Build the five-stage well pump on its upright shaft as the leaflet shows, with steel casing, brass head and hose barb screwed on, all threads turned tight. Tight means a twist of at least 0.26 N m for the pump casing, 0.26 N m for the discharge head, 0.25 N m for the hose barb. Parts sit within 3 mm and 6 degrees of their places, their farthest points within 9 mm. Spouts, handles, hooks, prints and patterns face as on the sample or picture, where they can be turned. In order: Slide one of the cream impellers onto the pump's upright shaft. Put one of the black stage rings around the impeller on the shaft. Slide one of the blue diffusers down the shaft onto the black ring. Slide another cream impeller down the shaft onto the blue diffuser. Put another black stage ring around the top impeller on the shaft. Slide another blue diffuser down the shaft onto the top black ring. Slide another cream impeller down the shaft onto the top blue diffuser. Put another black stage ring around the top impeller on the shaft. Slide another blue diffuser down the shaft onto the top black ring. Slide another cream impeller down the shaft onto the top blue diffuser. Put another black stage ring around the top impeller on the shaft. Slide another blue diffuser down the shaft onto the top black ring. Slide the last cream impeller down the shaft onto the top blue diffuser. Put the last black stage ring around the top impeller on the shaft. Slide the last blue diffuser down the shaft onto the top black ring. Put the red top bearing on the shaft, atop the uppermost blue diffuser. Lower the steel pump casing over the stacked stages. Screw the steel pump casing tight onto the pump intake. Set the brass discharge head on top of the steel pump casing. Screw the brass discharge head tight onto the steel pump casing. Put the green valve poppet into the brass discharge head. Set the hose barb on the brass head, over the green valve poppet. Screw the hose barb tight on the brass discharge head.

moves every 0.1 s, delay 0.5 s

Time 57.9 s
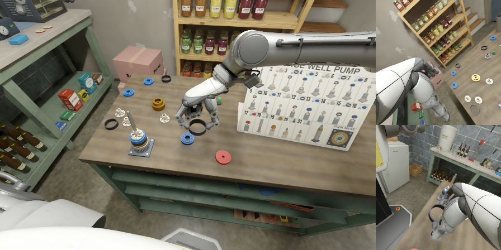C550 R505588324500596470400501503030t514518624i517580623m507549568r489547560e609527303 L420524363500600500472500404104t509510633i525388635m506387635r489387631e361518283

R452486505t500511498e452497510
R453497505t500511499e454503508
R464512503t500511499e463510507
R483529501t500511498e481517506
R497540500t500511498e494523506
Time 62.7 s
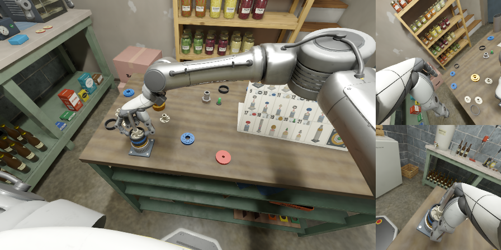C550 R458607330498596471400499503032t514517623i517582624m507549568r489547560e565538318 L420528366501600499467500406061t510502634i516397636m506453581r489456572e361520283

R501493498t500499500m500499506r500497507 L476538525499513497500t501492499i501508500m500500498r500500498
R501484499m500500507r500498507 L477539525499513498500t500499498i500501498m500500499r500500499
R501473499m500500506r500499505e498485499 L484541525498513498500t500496500i500504500
R500464499m500500505r500500503 L492544526497514497500t500491499i501509499m500500497r500500497
R500459499m500500503r500500502 L504545525497515497500t500502500i500498499m500500501r500500501
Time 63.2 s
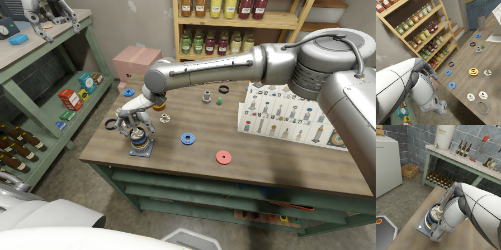C550 R459608330498596471400499503038t513514628i516587627m507548569r489546561e565538318 L408549379507600495446500416043t512490631i516409633m506453581r489456572e359532286

R501456498 L515545523497515498500
R502455498500501500500m500500501e499478496 L525542520498514499500
R503456498500502500500e499475495 L531539517498513499500
R513460498500507500500 L533538514498512499500
R528467498500513500500 L535538513498512499500
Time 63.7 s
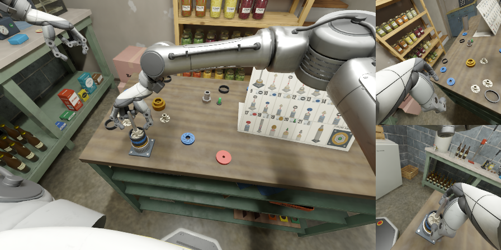C550 R459595330498596471400499503038t513514627i517588629m507547579r489543570e566532317 L399572393511599488427500432029t514481630i517418632m506453578r489456569e363545299

R543475498499516500500 L535539512497513499500
R551480498499516500500e549473478 L534539511497513499500
R554484498499514500500e548476475 L527537508498511499500
R554486497500512500500e547482473 L519533505498510499500
R554488497500512499500 L511526502499508500500
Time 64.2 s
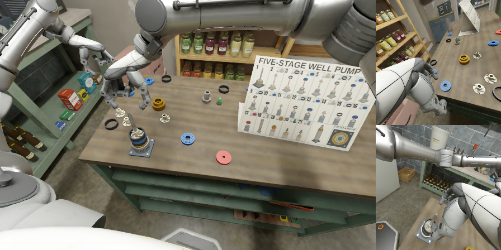C550 R462573329496596472401499511038t513514627i517588629m507547580r489543571e570518314 L414595403511597480412500453040t513488630i516410631m506453580r489456571e377562317

R555489497500511499500 L506519500499506500500
R555489497499511499500e543496469 L502510499
R555490498499511499500e540496467
R555490498500511499500e538498465 L500499498
R556490498500510499500e536501464
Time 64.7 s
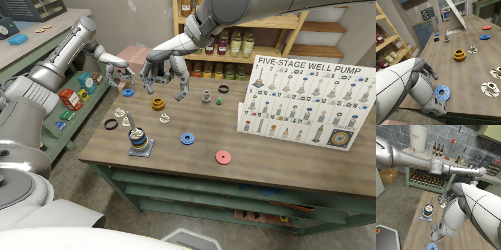C550 R489563329488596474407498537038t513514627i517588629m507547580r489543571e596503300 L427615408508596472404500473040t513488630i516410631m506453580r489456571e394571331

R556490498499510500500e533503463
R555490499499511500500
R556490499500511499500
R555489498500511499500
R555489498500511499500e521505463
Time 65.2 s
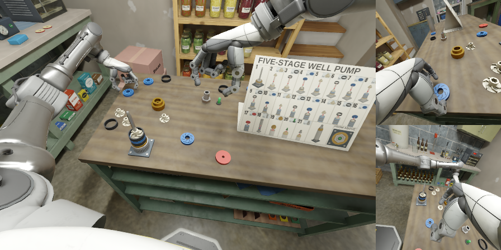C550 R518558329483596477418499557038t513514627i517588629m507547580r489543571e620499281 L428619408507596471403500477040t513488630i516410631m506453580r489456571e398573333

R556490498499510499500e517504465
R556490499499510499500
R556490499500511499500
R555489499500511499500
R555489498500511499500
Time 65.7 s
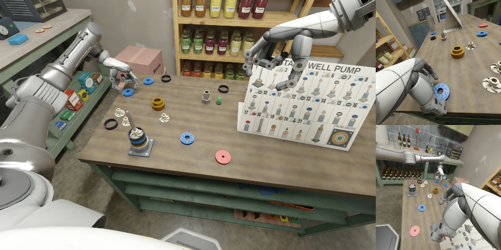C550 R547552328478595481431499573038t513514627i517588629m507547580r489543571e636501259 L427619409507596472403500476040t513488630i516410631m506453580r489456571e398573333

R555489498500511499500e506504474
R555489498499511499500e504502477
R555489498499511499500
R554489498500512499500
R549489499500511499500
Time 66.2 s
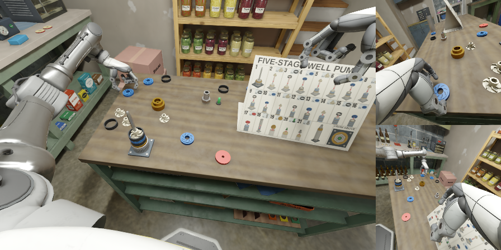C550 R577547328474595485447499585038t513514627i517588629m507547580r489543571e645504239 L427619409507596472403500476040t513488630i516410631m506453580r489456571e398573334

R542490498500509499500
R531493499500507499500
R522495499500505499500
R512496499
R505498499
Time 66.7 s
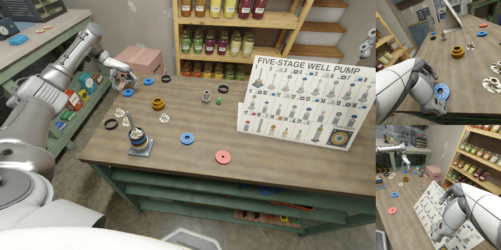C550 R605542328472595491467500594038t513514627i517588629m507547580r489543571e648507225 L427619409507596472403500476040t513488630i516410631m506453580r489456571e398573334

R500499499
hold
hold
hold
hold
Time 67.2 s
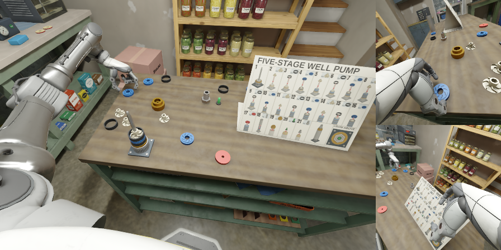C550 R618539328471596493476500597038t513514627i517588629m507547580r489543571e648509221 L427619409507596472403500476040t513488630i516410631m506453580r489456571e398573334

R499500499 L500498497
hold
R499499498
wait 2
L500504499500501500500
L500509500
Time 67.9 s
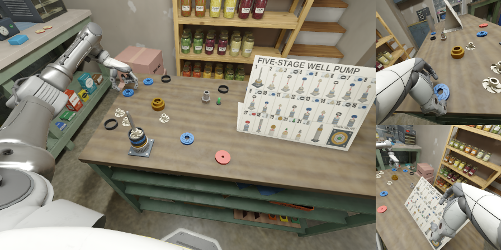C550 R618539328472596493476500597038t513514627i517588629m507547580r489543571e648509221 L427619408507596472403500476040t513488630i516410631m506453580r489456571e398573333

L500512500
L500511499t500499498i500501498
L501508499t501496495i500505495
L501504499i500505495
L500503498t501496496i500505495
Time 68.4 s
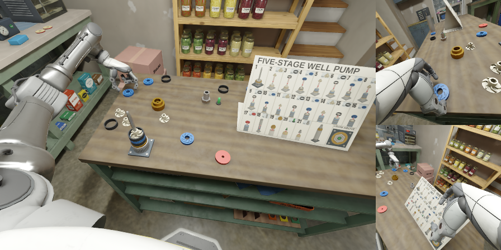C550 R618539328472596493476500597038t513514627i517588629m507547580r489543571e648509221 L427620408507596472403500477040t513488630i516410631m506453580r489456571e398573334

L499502498t501497497i500504497
L500501499i500505498
L500501499t499498503i500503500m500500499r500500499
Lt500494503i501506500m500500497r500500497
Lt500490502i501509499
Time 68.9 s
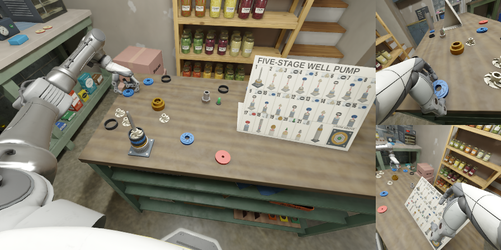C550 R618539328472596493476500597038t513514627i517588629m507547580r489543571e648509221 L428625409507596471403500477034t514484626i516415626m506453580r489456571e400575334

L500502498t500490500m500500497r500500497
Lt500489498i501510496m501500497r500500497
Lt500489498m501500497r500500497
Lt500490499m500500497r500500497
L500500498t500490499i501508498m500500497r500499497
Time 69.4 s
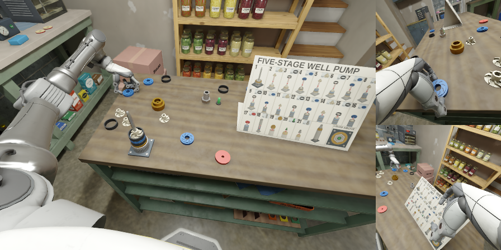C550 R618539328472596493476500597038t513514627i517588629m507547580r489543571e648509221 L427626409507596472403500477032t514483625i516418624m506453579r489456570e400575335

L500494498t500490499m500500497r500499497
L500486497t500489499m500500497r500499497
L502475492500503500500t500489498m500500497
L506467485500506500500t500489498m500500497r500499498
L510464475500508500500t500489498m500499497
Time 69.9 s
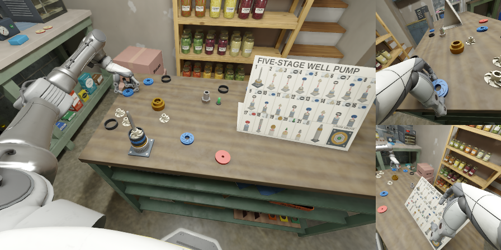C550 R618539328472596493476500597038t513514627i517588629m507547580r489543571e648509221 L427626409506596472403500477031t514483625i517419623m507453574r489456565e400575335

L513465466500509500500t500489499r499498499e477494486
L515468461500508500500t500490499e475494483
L516471459499507500500t500490499e478494484
L516473458499507500500t500490498
L516474458499507499500t500489498
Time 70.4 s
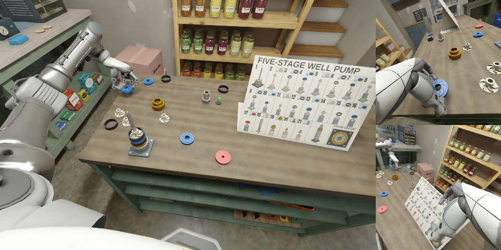C550 R618539328472596493476500597038t513514627i517588629m507547580r489543571e648509221 L428616406505596471402499481031t514482625i517419623m507452569r489455561e396573332

L516474458499507499500t500489498
L517473457499507500500t500490499
L517473457499507500500t500490499
L517474457498507500500t500490499
L516474458498507500500t500490498
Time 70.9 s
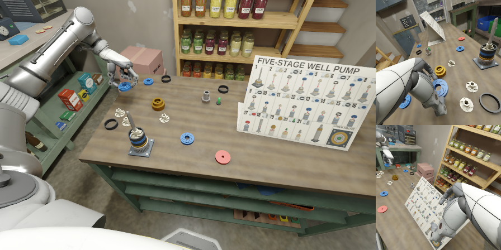C550 R618539328472596493476500597038t513514627i517588629m507547580r489543571e648509221 L436600387499596472400498496031t514482625i516419623m507451568r488453560e383570323

L516474458499507499500t500489498
L517474457499507499500t500489498
L517475457499508500500t500490499
L517477457499508500500t500490499
L516482458499508500500t500490499
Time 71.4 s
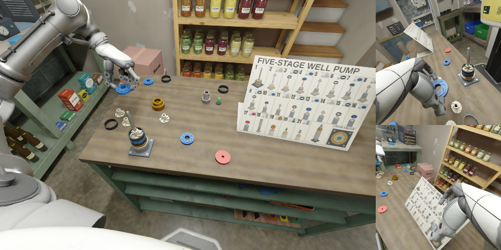C550 R618539328472596493476500597038t513514627i517588629m507547580r489543571e648509222 L445587364495596472400497509031t514482625i516419623m507451568r488453560e375565317

L514494464498508500500t500490498
L511504472498508500500t500489498
L507510483499507499500t500489498
L503512492t499490499i501509499
L500508497t499490499
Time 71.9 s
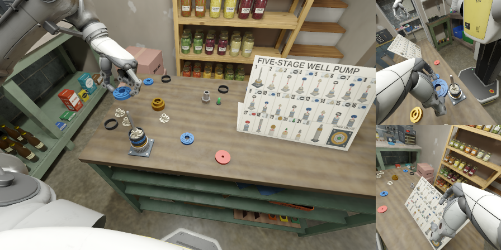C550 R618539328472596493476500597038t513514627i517588629m507547580r489543571e648509222 L454574342490596473403496523031t514482625i516419623m507451568r488453560e372558315

L499502499499501500500t499490498
Lt500490498
L500499499500500500500t500490498
Lt499490499
L499500499t499490499
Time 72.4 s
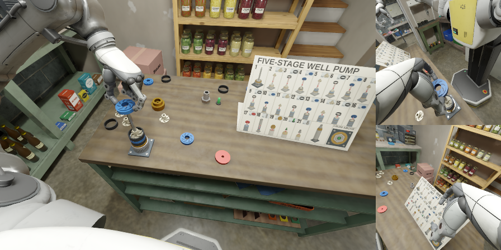C550 R618539328472596493476500597038t513514627i517588629m507547580r489543571e648509222 L458576330487596474406496535031t514482625i516418623m507451568r488453560e373560315

L498503500501501499500t499490499
L498511500t499490498
L499519499t499490498
L500528499t499490498
L500533499t499490499
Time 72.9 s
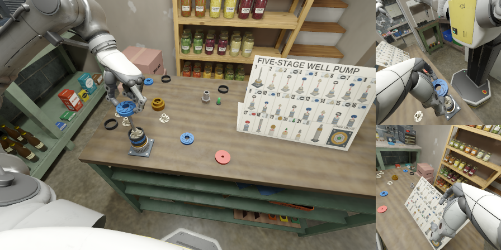C550 R618539328472596493476500597038t513514627i517588629m507547580r489543571e648509222 L458576330487595473407497535031t514482625i516418624m507451568r488453560e373561315

L500533499t499490499
L499529498t499490499
L500522498t499490498
L500514499t499490498
L500506499t499490498
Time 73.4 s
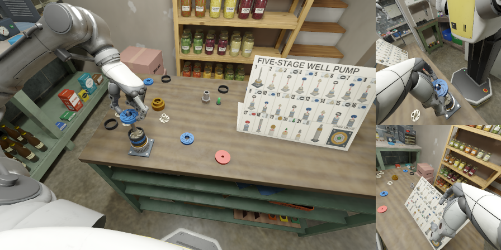C550 R618539328472596493476500597038t513514627i517588629m507547580r489543571e648509222 L458587330487596474407497536031t514482624i516418624m507451568r488453560e372565313

L499501499t499490498
Lt499490498
Lt499490498
Lt499490499
Lt499490499
